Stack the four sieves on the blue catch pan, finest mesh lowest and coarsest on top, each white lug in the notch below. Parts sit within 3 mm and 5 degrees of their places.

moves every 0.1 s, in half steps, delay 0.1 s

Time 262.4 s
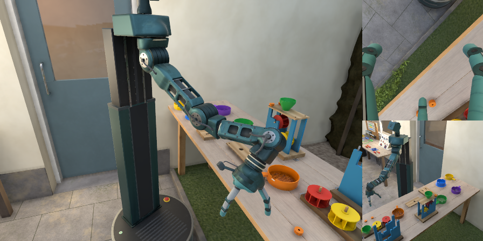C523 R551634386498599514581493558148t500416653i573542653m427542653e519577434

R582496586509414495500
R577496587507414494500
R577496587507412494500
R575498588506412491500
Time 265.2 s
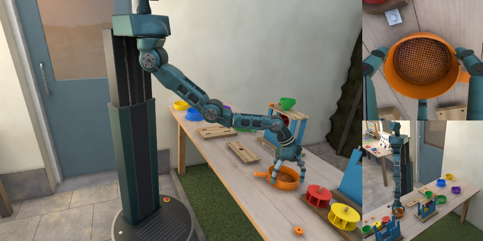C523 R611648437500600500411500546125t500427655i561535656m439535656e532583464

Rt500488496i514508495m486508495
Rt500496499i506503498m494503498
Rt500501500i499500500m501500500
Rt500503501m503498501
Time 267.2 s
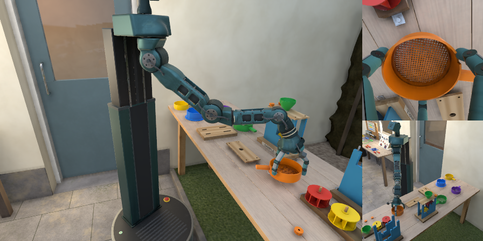C523 R611636437500600501415500553124t500428654i560535653m440535653e532583464

R485476505500578504500
R468504500500588504500t500514502i480488501m520487501
R457504485501594503500
R454494471499588502500i480487501m520487501
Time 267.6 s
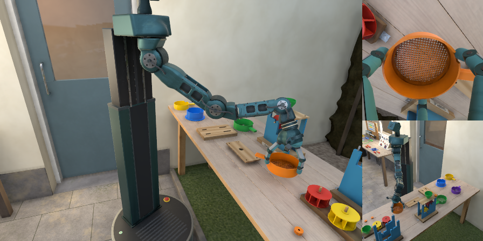C523 R607631437499600503457497590124t500428654i560535653m440535653e536579467

R455486461497576501500i480487501m520487501
R463484464497558501500i480487501m520486501
R474488473497540501500i481487501m520486501
R486494486497522501500i481487501m520486501
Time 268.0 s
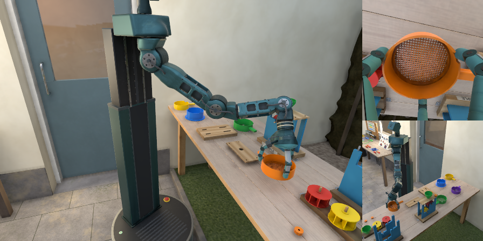C523 R598628430500600502506498600124t500428654i560535653m440535653e536578464

Ri481486501m520486501
Ri481486501m520486501
R500498500i481486501m519485501
Ri481486501m519485501
Ri481486501m519485501 B497500503
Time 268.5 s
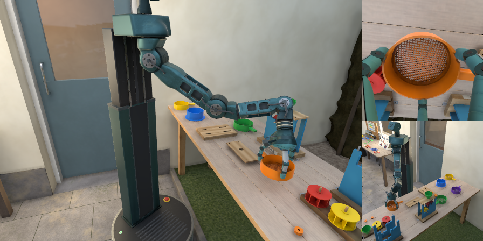C523 R597628429500600501512499599124t500428654i560535653m440535653e536577464

R500500500i481486501m519485501 B488500511
Ri481485501m519485501 B476500523
R498496506i481485501m519485501 B463499536
R496492509i481485501m519484501 B451498547
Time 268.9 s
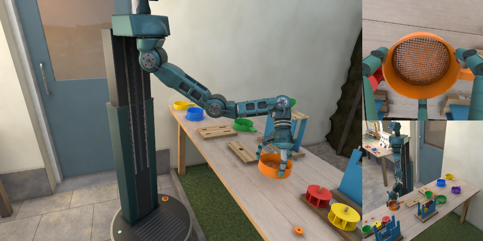C523 R596629435499600502509498600124t500428654i560535653m440535653e534577469

R496494509i481485501m519484501 B442497555
Ri482485501m519484501 B437497559
Ri482485501m518484501 B434496562
Ri482485501m518484501 B434496562
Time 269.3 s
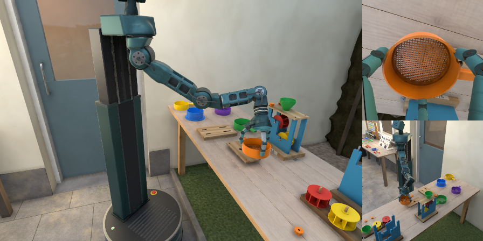C523 R586628473499600501494499600124t500428654i560535653m440535653e520577496

Ri482484501m518483501 B436496559
Ri482484501m518483501 B442497553
Ri482484501m518483501 B450498546
Ri482484501m518483501 B460498537
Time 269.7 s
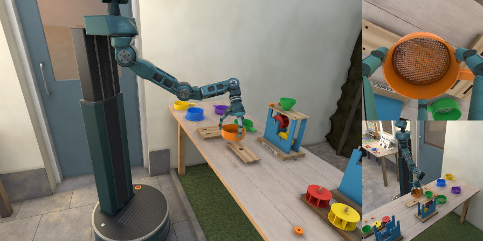C523 R567627514499600501477499597124t500428654i560535653m440535653e499577525

Ri482484501m518483501 B472499526
R504504495i482484501m518483501 B486499513
R505502493i482484501m518483501 B496499506
Rt500515502i483484501m518483501 B500499513
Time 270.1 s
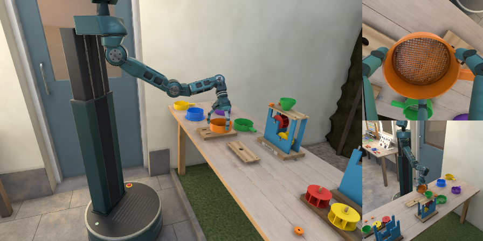C523 R556627531500600501469499595124t500428654i560535653m440535653e487577537

Ri483484501m517483501 B501499527
R499500504i483484501m517483501 B501499542
Ri483484501m517483501 B500499554
R498498506i483484501m517482501 B499499564
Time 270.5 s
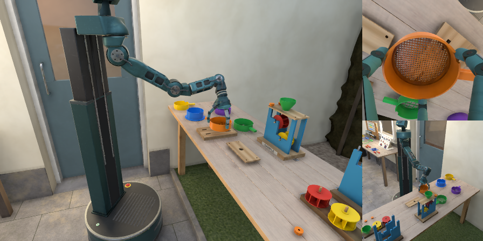C523 R557628541499600501463498593124t500428654i560535653m440535653e486577542

Ri483484501m517482501 B500499571
Ri483484501m517482501 B500499575
R500500500i483484501m517482501 B500499578
R499500502i484484501m517482501 B500499579
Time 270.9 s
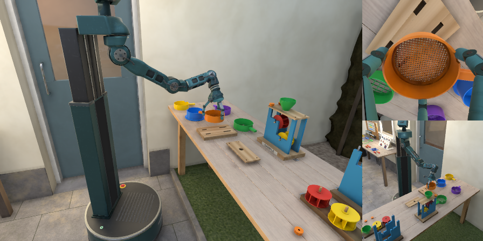C523 R551628572499600501445499584124t500428654i560535653m440535653e482577560

Ri484484501m517482501 B501499577
R500498500501500498500i484484501m517482501 B501499572
Rt500516501i484484501m517482501 B500499565
Ri484484501m516482501 B500499555
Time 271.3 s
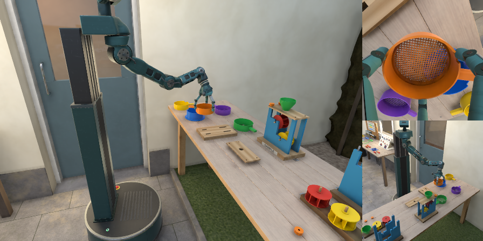C523 R539628606499600501428499570124t500428654i560535653m440535653e474577578

Rt500516502i484483501m516482501 B501499544
Ri484483501m516482501 B501499531
R501500496i484483501m516482501 B500499518
Ri484483501m516482501
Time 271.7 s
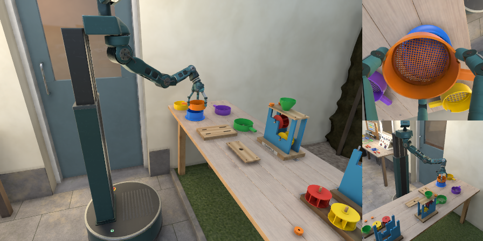C523 R527628624499600501420499559124t500428654i560535653m440535653e467578588

R501500496i485483501m516482501
Ri485483501m516482501
Ri485483501m516482501
Ri485483501m516482501
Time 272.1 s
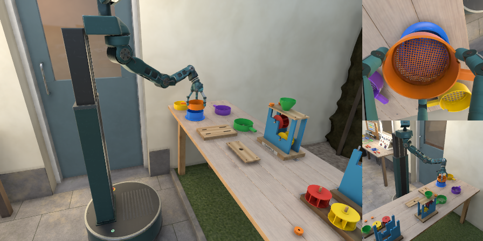C523 R526628625499600501419499559124t500428654i560535653m440535653e466578588

R500498500i485483501m516481501
Ri485483501m516481501
Ri485483501m516481501
Ri485483501m515481501
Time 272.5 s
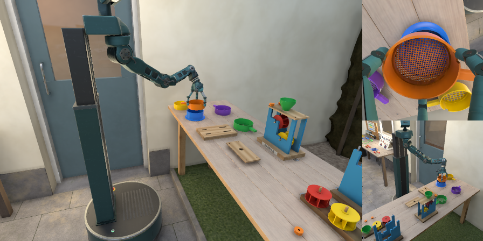C523 R527628625499600501419499559124t500428654i560535653m440535653e466578588

Ri485483501m515481501
Ri486483501m515481501 B500500500
R500496500502506501500i486483501m515481501
R498492499501514503500i486483501m515481501
R494496498503526503500i486483501m515481501
R493504497501536503500i486483501m515481501
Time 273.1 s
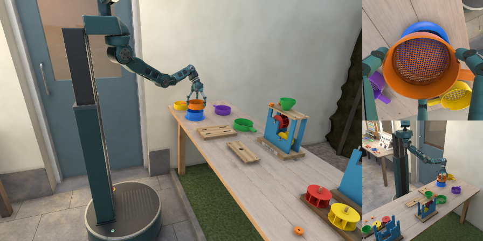C523 R527627625499600502422498562124t500428654i560535653m440535653e467577589

R491514496501532503500i486483501m515481501
R493518497499518502500i486483501m515481501
R495514496500508500500i486483501m515481501
R499504497500502500500i486483501m515481501
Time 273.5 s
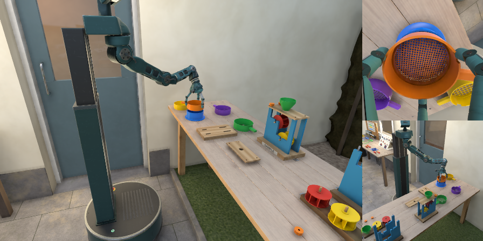C523 R525629624497600503436496577124t500428654i560535653m440535653e468574590

Ri486483501m515481501
Ri486483501m515481501
Ri486483501m515481501
R499504502i487482501m515481501
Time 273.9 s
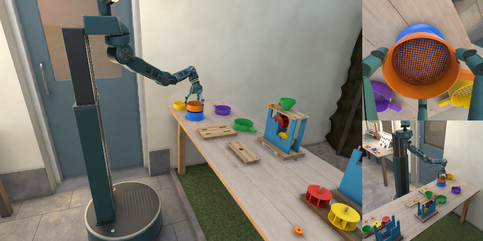C523 R525630624497600503437496577124t500428654i560535653m440535653e468575590

R499508502i487482501m515481501
R499510502i487482501m515481501
R500510500i487482501m515481501
R500512500i487482501m515481501
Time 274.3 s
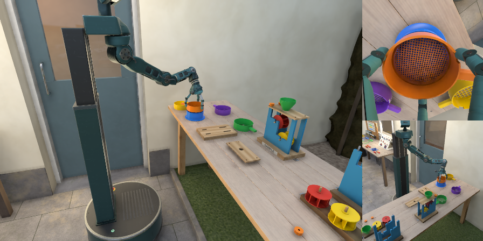C523 R525632624497600503437496577124t500428654i560535653m440535653e468574590

R500512500i487482501m515481501
R500510500i487482501m515481501
R500508500i487482501m515481501
Ri487482501m515481501
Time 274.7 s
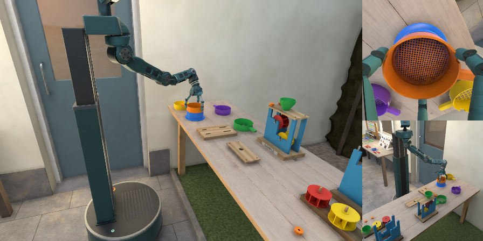C523 R525634624498600503437496577124t500428654i560535653m440535653e468574590

Ri487482501m515481501
R500500500i487482501m515481501
Ri487482501m515481501
Ri487482501m515481501
Rt500510501i490490501m511490501
Rt500502501i498497501m502497501
R500498500t500499500i501500500m499500500
R500496500t500499500i501501500m499501500
R500494500t500498500i502501500m499501500
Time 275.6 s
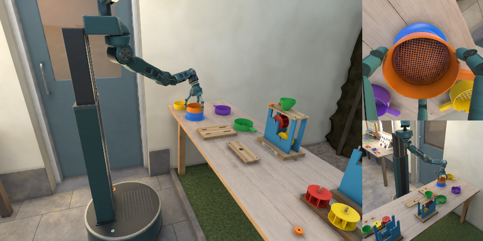C523 R525634624498600503437496577127t500426654i561535653m438536653e468574590

R500492500t500498500i502501500m498501500
R501484498t500494500i506504500m494504500
R500468500500498500500t500491499i510506500m490506500
R504454501501492498500
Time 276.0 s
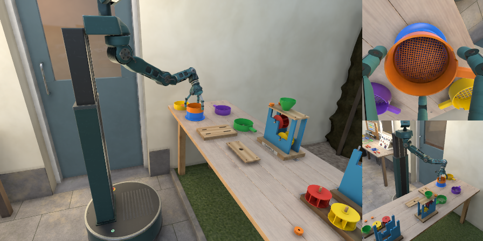C523 R525632624498600503436496577137t500422654i566538653m434538653e468574590

R507440505501478498500
R512442507500462500500
R517470511500448500500
R519500512499446497500
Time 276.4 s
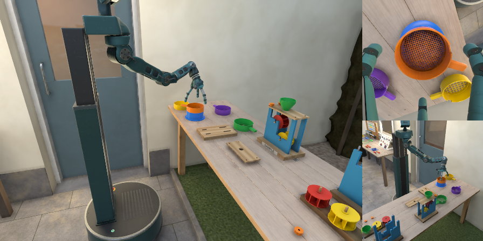C523 R527621626498600503423496563148t500416653i573542653m427542653e468575590

R513512510499458497500
R510510506501476498500
R504506501500490500500
R500502500
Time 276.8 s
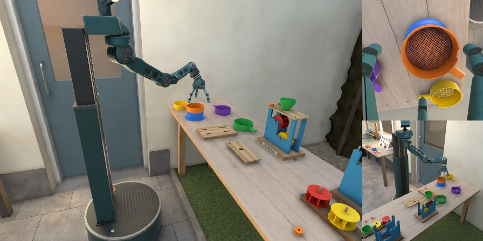C523 R529622627498600502409498541148t500416653i573542653m427542653e468576588

hold
hold
B502500500
B510500500
B524500501
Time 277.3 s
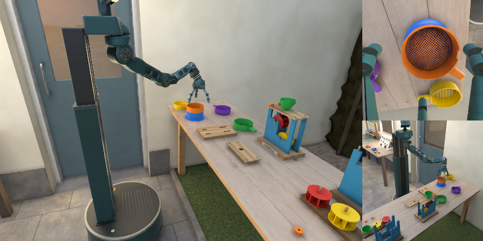C523 R529622627498600501409498541148t500416653i573542653m427542653e468576588

B540500502
B552500504
B559501505
B561501505
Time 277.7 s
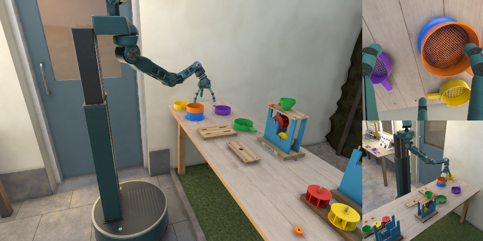C523 R543622631498600502409498541148t500416653i573542653m427542653e482576592

B558501503
B550500500
B538500500
B524500500
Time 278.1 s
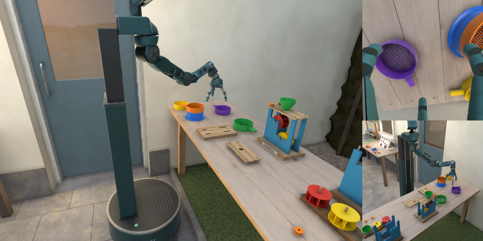C523 R566623639498600501409497540148t500416653i573542653m427542653e504576600

hold
hold
hold
hold
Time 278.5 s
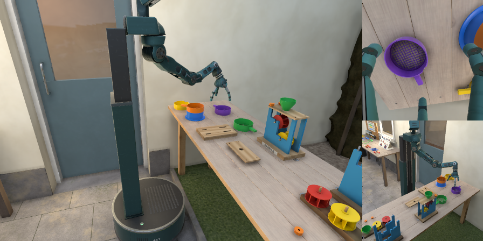C523 R571623642498600501408497540148t500416653i573542653m427542653e510576602

hold
hold
hold
hold
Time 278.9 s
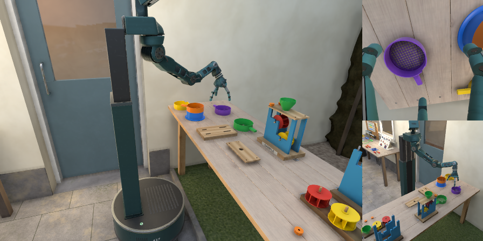C523 R571623641498600501409498540148t500416653i573542653m427542653e510576602

hold
hold
R504506501500490500500
R509512506499478502500
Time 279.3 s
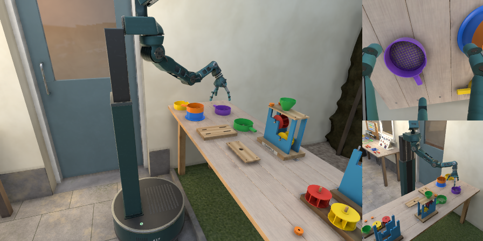C523 R571622641498600501409498540148t500416653i573542653m427542653e510576602

R513520510499460502500
R520526514502440501500
R528540517501422496500
R534548522503414493500
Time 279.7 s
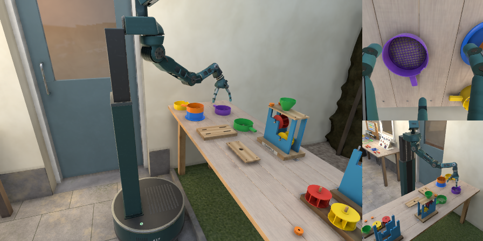C523 R574626643497600500401497514148t500416653i573542653m427542653e511577600

R536550523503420486500
R530546521507432483500
R522534515507454483500
R513522510505474487500
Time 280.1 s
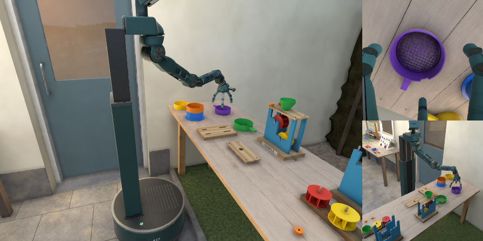C523 R581636647504600502409504459148t500416653i573542653m427542653e512580596

R507510505505488493500
hold
R503500499
hold
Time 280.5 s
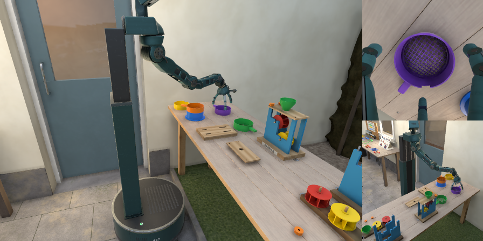C523 R583639649509599505415511449148t500416653i573542653m427542653e512582594

R500504500t500502500i498499500m502499500
R500520500t500505501i495497502m505497502
R501538498t500502500i498499500m501499500
R501548498t500504501i495497502m505497502
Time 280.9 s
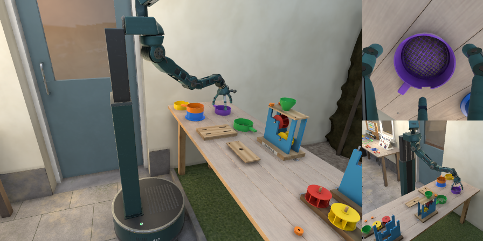C523 R583640649509599506415511449148t500418653i571541653m429541653e512581594

R503544499t500509502i488493503m512493503
R500532500t500499500i501501499m499501499
R500520500t500496499
R499508502500500500500
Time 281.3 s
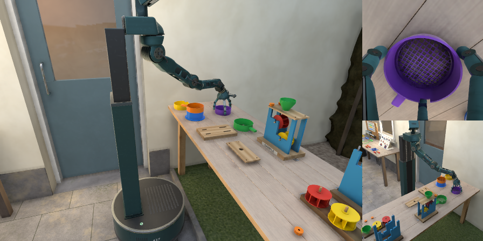C523 R583649648509599506415510449131t500424654i563536655m437536655e513579595

R500502500
hold
hold
Rt500508500i496498500m504498500
Rt500513500i491495500m509495500
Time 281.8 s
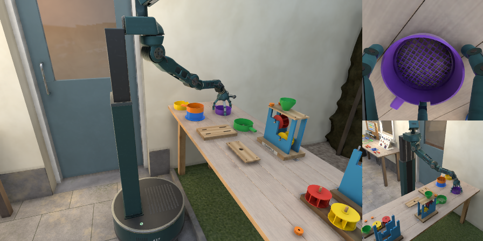C523 R583650648509599506415510449146t500418653i570541653m430541653e513579596

Ri490494500m510494500
Rt500508499i492495499m508495499
Rt500499501i497498501m503498501
Rt500505502i488493503m512493503
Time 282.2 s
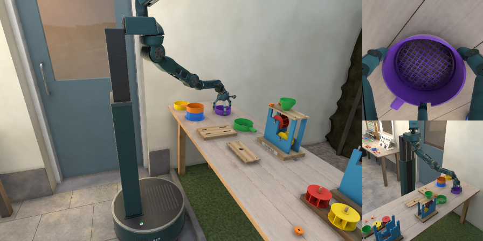C523 R583650648509599505415510449127t500429652i562536652m437536652e513579596

Rt500513503i480488504m520488504
hold
R500496500
R502486501
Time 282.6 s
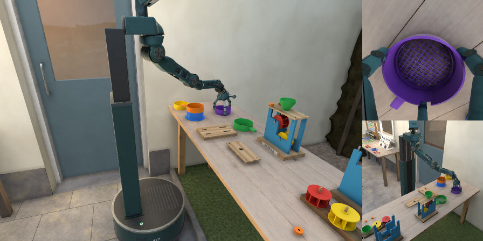C523 R583650648509599505415510449125t500429654i561535654m438536654e513578596

R502464501
R500438500500502500500i481488502m519488502
R496416494503514503500
R493398486505534509500
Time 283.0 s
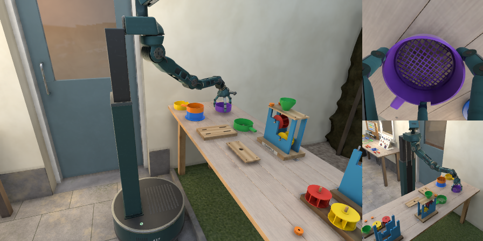C523 R583641648509599506414510450125t500429654i561535654m438536654e512581595

R491404479509554514500
R491428475515574521500
R493458476519584523500
R498476478521588523500
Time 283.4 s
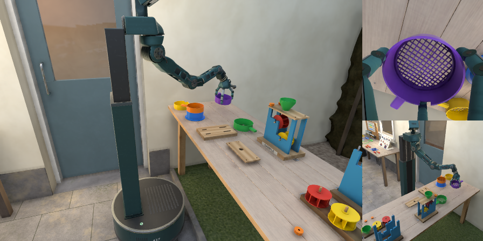C523 R581624644501599513400502490125t500429654i561535654m438536654e512581594

R498490482522588522500i481488502m519488502
R501496486524590520500i481488502m519488502
R503498488525588519500i481488502m519488502
R504500489528588517500i481487502m519487502
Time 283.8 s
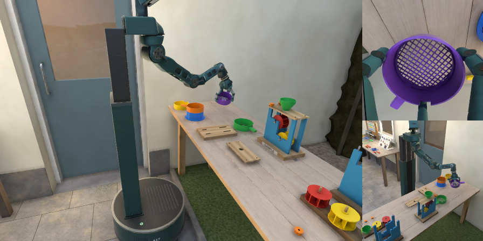C523 R581622641500595530415484550125t500429654i561535654m438536654e514579594

R506504490529588518500i481487502m518487502
R506506491529588518500i482487502m518487502
R507504492529586518500i482487502m518487502
R509502495532584517500i482487502m518487502
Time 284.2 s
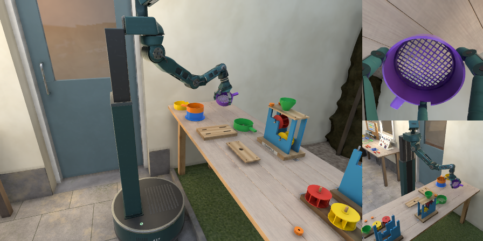C523 R582623640512588545463462585125t500429654i561535654m438536654e516579591

R509502495534584518500i482487502m518487502
R507504494534584518500i482487502m518487502
R505502493533582520500i482487502m518487502
R503502493534580522500i482487502m518487502
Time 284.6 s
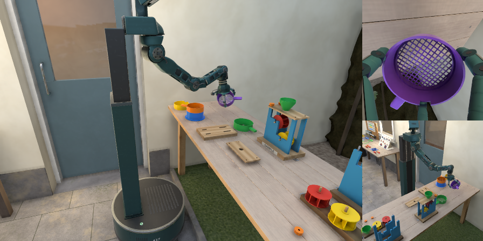C523 R584623639532579552520440578125t500429654i561535654m438536654e515582588

R503500493534580522500i482487502m518487502
R501498492533578524500i482487502m518487502
R496496490534578529500i482486502m518486502
R492496488532576532500i482486502m518486502
